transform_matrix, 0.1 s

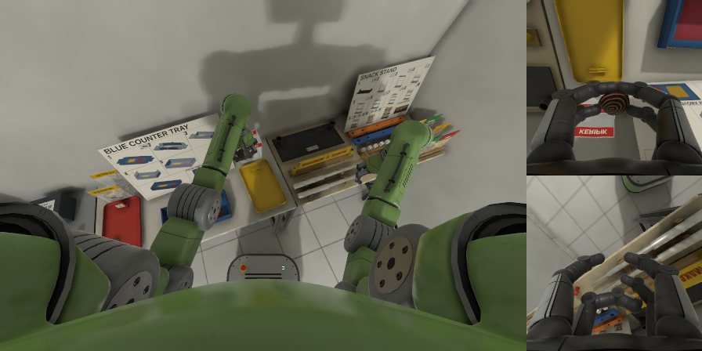R 429 -400 160, 0 0 -100, 26 97 0, 26, tips 18 -21 146, 18 22 146, -18 17 145, -18 22 97. L 537 83 159, -1 1 -100, -34 94 1, 0, tips 18 9 130, 18 -3 130, -18 -26 130, -18 25 130. Base. Head 0 62. Camera 97 -1 812, 47 0 -88, 0 -100 0
right matrix: -0.965 0.261 -0.001 0.429 0.261 0.965 0.003 -0.400 0.001 0.003 -1.000 0.160; gripper: 0.026; thumb: 0.018 -0.021 0.146; index: 0.018 0.022 0.146; middle: -0.018 0.017 0.145; ring: -0.018 0.022 0.097
left matrix: -0.940 -0.342 -0.007 0.537 -0.342 0.940 0.006 0.083 0.004 0.008 -1.000 0.159; gripper: 0.000; thumb: 0.018 0.009 0.130; index: 0.018 -0.003 0.130; middle: -0.018 -0.026 0.130; ring: -0.018 0.025 0.130
base: 0.000 0.000 0.000
head: 0.001 1.079

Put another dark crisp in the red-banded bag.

right matrix: -0.965 0.261 -0.001 0.429 0.261 0.965 0.004 -0.400 0.002 0.004 -1.000 0.160; gripper: 0.027; thumb: 0.018 -0.020 0.146; index: 0.018 0.021 0.147; middle: -0.017 0.016 0.144
left matrix: -0.939 -0.343 0.003 0.597 -0.343 0.939 -0.002 0.067 -0.003 -0.003 -1.000 0.162; thumb: 0.018 0.006 0.129; index: 0.018 0.001 0.127; middle: -0.018 -0.021 0.129; ring: -0.018 0.021 0.129
